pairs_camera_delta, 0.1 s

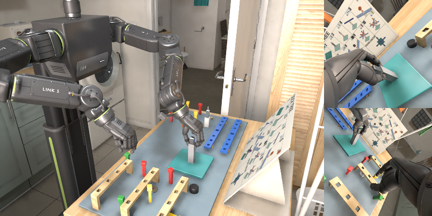R -113 133 813, 2 90 43, 98 7 -19, 13, tips 13 22 104, 13 58 105, 5 36 62, -8 34 55, -18 33 50. L 115 134 960, 4 89 45, -88 -18 44, 16, tips 14 -24 104, 20 -52 105, 9 -52 104, -9 -36 47, -18 -35 43. Base. Camera 1476, -2 -90 -43

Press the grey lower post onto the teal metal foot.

R: position x=+1 y=+1 z=-1 grip=+1 thumb thumb_x=+0 thumb_y=+0 thumb_z=+0 index index_x=+0 index_y=+0 index_z=+0 middle middle_x=+0 middle_y=+0 middle_z=+0 ring ring_x=+0 ring_y=+0 ring_z=+0 little little_x=+0 little_y=+0 little_z=+0 | L: position x=+0 y=-2 z=-2 rotation rx=+0.2 ry=+0.0 rz=+0.2 grip=-15 thumb thumb_x=+3 thumb_y=-35 thumb_z=-18 index index_x=-3 index_y=+18 index_z=-7 middle middle_x=-5 middle_y=+17 middle_z=-8 ring ring_x=+0 ring_y=+0 ring_z=+0 little little_x=+0 little_y=+0 little_z=+0 | base forward=+0 left=+0 turn_left=+0.0
